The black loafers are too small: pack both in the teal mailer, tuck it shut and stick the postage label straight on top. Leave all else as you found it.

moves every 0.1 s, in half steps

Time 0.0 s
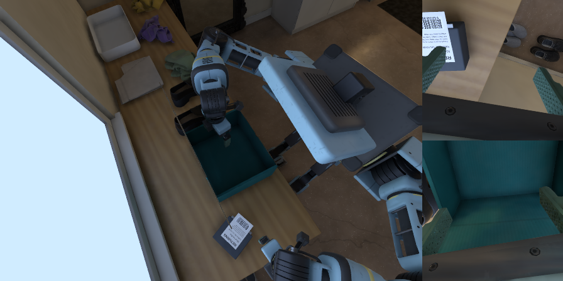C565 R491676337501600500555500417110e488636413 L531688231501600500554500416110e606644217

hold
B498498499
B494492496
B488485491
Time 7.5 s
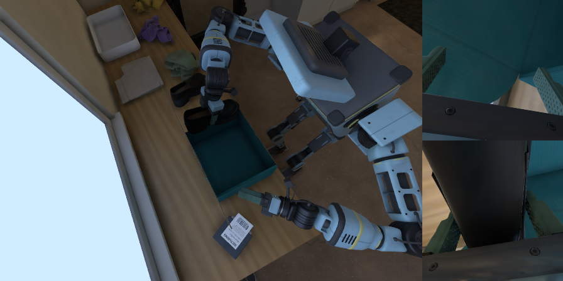C565 R480688364477597489544500410073e496640446 L507682283407504537515595528110e634681244

R523498454 L502482498519490523500
R521498455e503490458 L502484498519490523500
R521498457e505488458 L503484497519490523500
R525496452e507490454 L505480497521490524500
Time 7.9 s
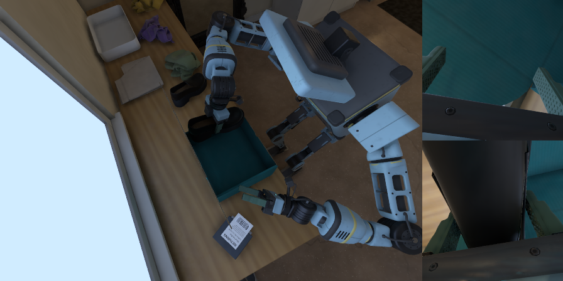C565 R485688353477597489544500410073e497638436 L508678282405481526494590543110e635695248

R530498440e509492439 L512472491527490529500
R536498427 L517460486530488537500
R539498416 L526448478534492536500
R543500405 L537430472540500532500
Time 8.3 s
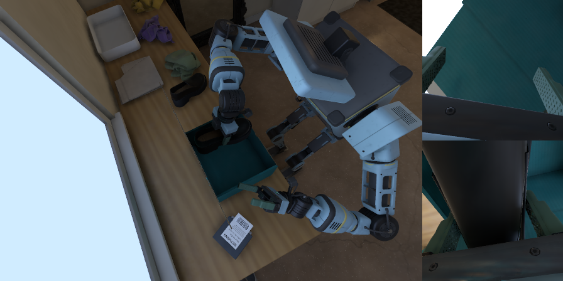C565 R492688337477597489544500410073e500637420 L512670278412454512470574561110e633717258

R544506401 L544422464539512520500
R543514403 L545420462531526502500
R530512428 L539426463525538482500
R513506467 L532436469520544467500
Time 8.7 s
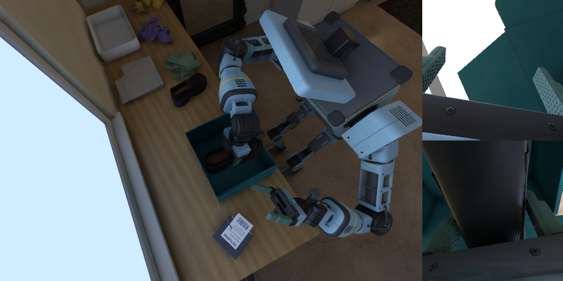C565 R501691318477597489544500410073e507640401 L521654270415449514481555581110e635719259

L529444473516546458500
L526452476514544452500
L525458474511542447500
L525462474509540445500e478414466
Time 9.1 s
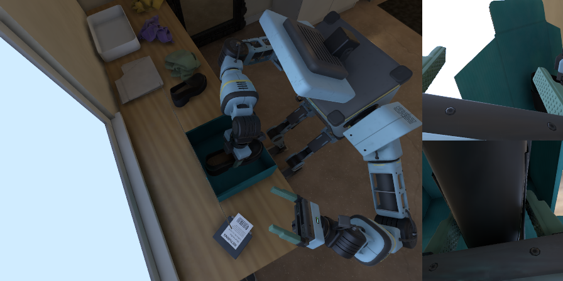C565 R501691317477597489544500410073e507640400 L527643264411477540528543586110e638699249

L526468476509538445500e448440478
L522474479507532445500e427448485
L520476479505528446500e426442489
L523478481505528446500
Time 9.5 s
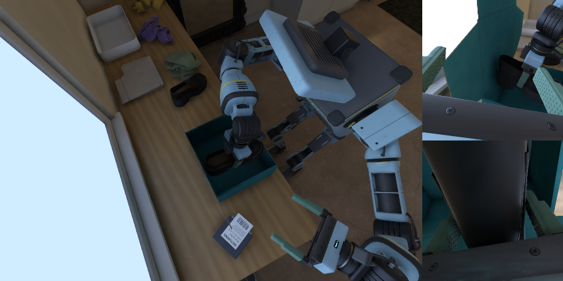C565 R501691317477597489544500410073e507640400 L531636259422509562562519576110e625686245

L524474480503528448500
L518482488501518465500
L507492496
hold
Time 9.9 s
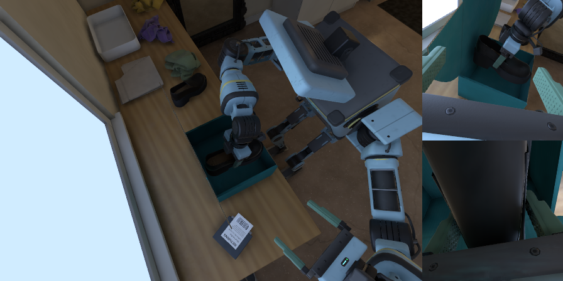C565 R501691317477597489544500410073e507640400 L535632257436526573575500566110e615674245

hold
R500536500
R498574500e489528498
R498592500e487538497
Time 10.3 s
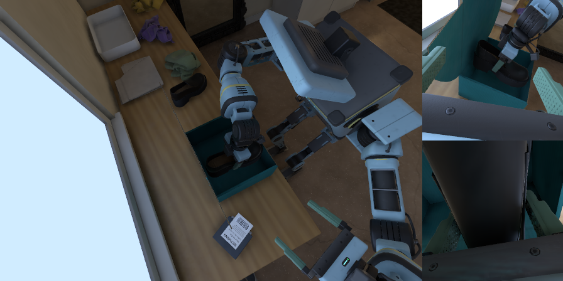C565 R501700317477597489544500410073e506643400 L535632257436526572575500566110e615674245

R500586498e490538492
R502586500 L502500502500502500500
R502582502
R500570500 L500500500
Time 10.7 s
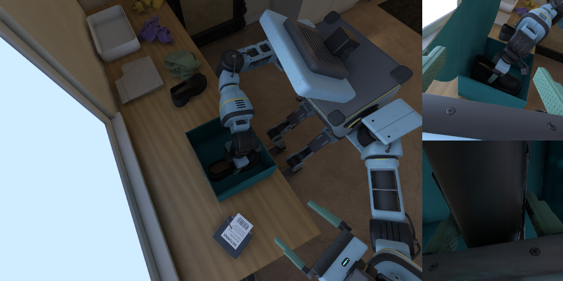C565 R501717317477597489544500410073e504652399 L535632257437526573575500566110e615674245

R500558500
R500548500
R500542500500500500519
R500522500
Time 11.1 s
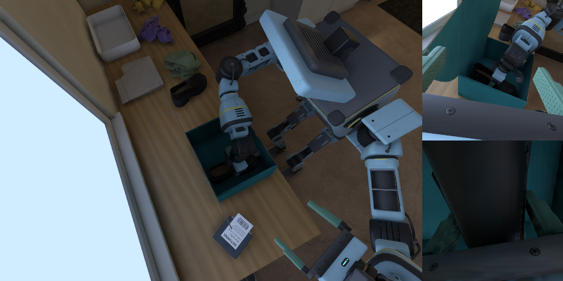C565 R501731317477597489544500410080e503659397 L535632257437526573575500566110e615674245

R502508502
hold
hold
hold
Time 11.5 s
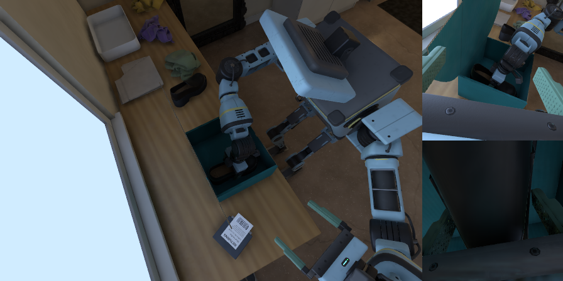C565 R501732317477597489544500410092e503659397 L535632257437526573575500566110e615674245

R505454503
R509408504
R511388506
R510394510
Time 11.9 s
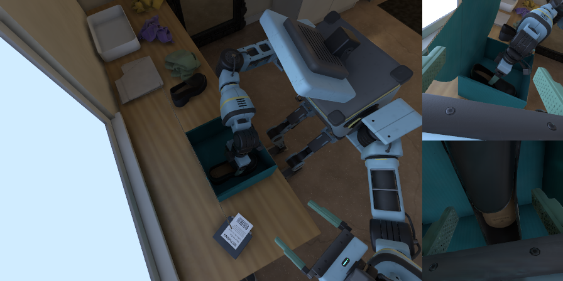C565 R503716318477597488544500410092e504651399 L535632257437526573575500566110e615674245

R504402518e507444521
R498416531500498500504e501448533
R485438556
R472462582500496500508
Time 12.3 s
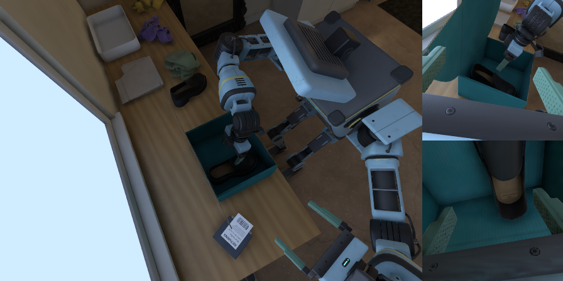C565 R501697327477597488545500411100e503640408 L535632257437526573575500566110e615674245

R462480600502496500500
R458490609502496500504
R457494613500496500500
R457492613500494500503e488502619
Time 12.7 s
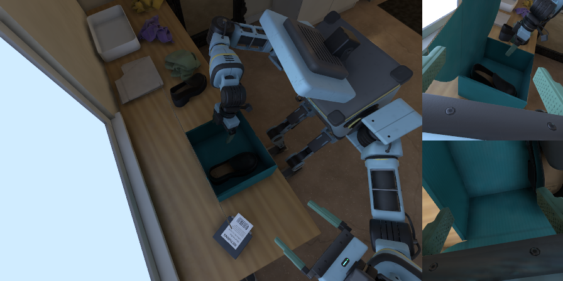C565 R492694351477596487548500412107e496640432 L535632257437526573575500566110e615674245

R457492613e498502617
R455494614502496500503
R455498616502494500500
R455502616502494500500
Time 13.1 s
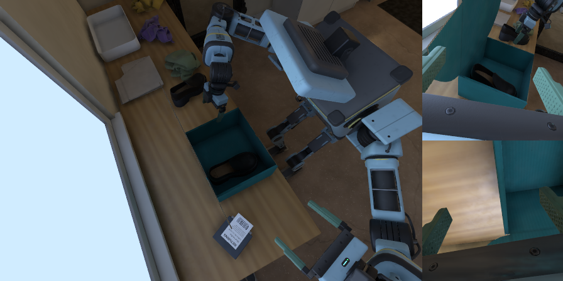C565 R483693373477596486552500414110e497643458 L535632257437526573575500566110e615674245

R457506613502496502500e524528603
R457510613504494501500e531526598
R457510613504494501500e536530591
R455512614502494502500e541534587
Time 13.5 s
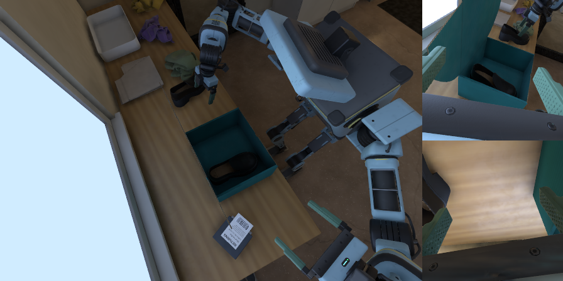C565 R472695401477596487556502417110e503650480 L535632257437526573575500566110e615674245

R455514614502494502500e543536579
R455514614505494503500e546532572
R455512614505494503500
R455512614502494502500
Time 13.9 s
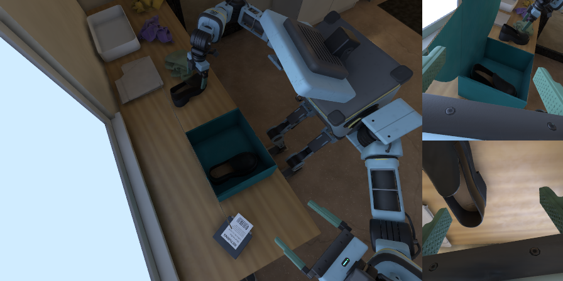C565 R462698426476596488560505420110e513657496 L535632257437526573575500566110e615674245

R457514613502494502500
R461512604505496503500
R475506565
R490502522
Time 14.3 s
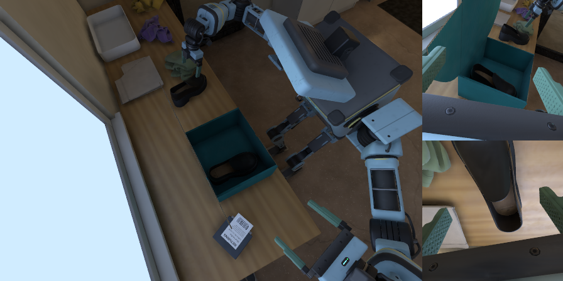C565 R455700444475596489562507422110e521663504 L535632257437526573575500566110e615674245

R500500500500498500500 L500500498
hold
R500500498500500500500
R497506497
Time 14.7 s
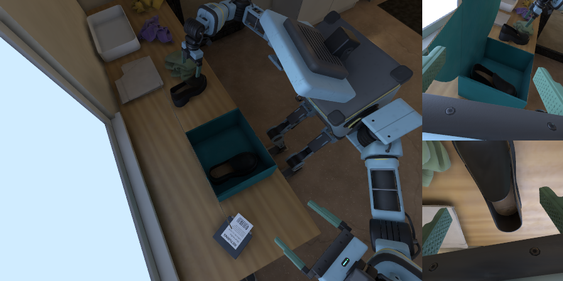C565 R455700444475596488562507422110e521663504 L535632257437526573575500566110e615674245

R485534487
R473562477
R468576476
R469576478e479504480
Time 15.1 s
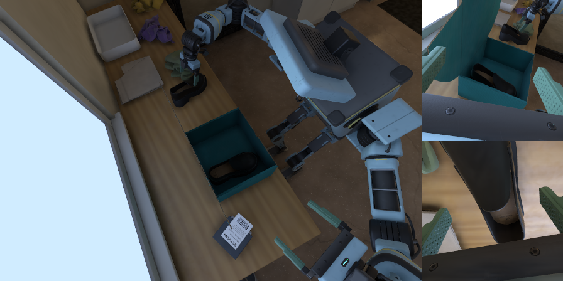C565 R449713439475596488562507422110e517664501 L535632257437526573575500566110e615674245

R474574483500502502500e479502480
R477570488
R481570490
R482564492
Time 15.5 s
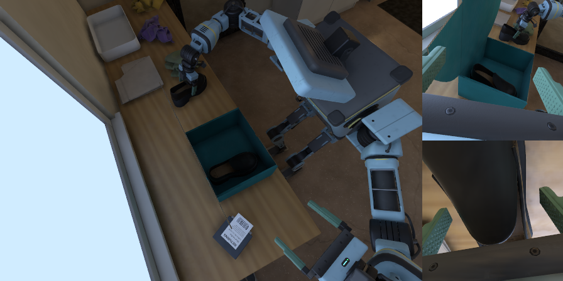C565 R445729436475596489562507422110e513665497 L535632257437526573575500566110e614674245

R489538496
R498512498
hold
R502500502500500500460
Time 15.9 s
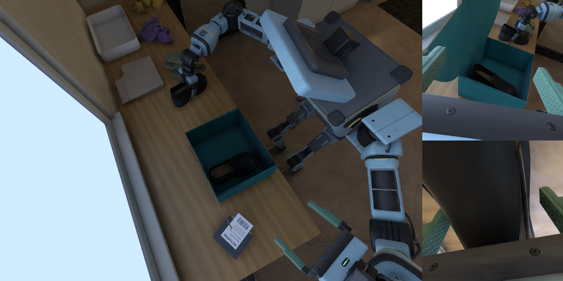C565 R444732436475596489562507422110e512667496 L535632257437526573575500566110e614674245

R500500502500500500460
R500500500500500500460
R500500500500500500460
R498500500500500500460
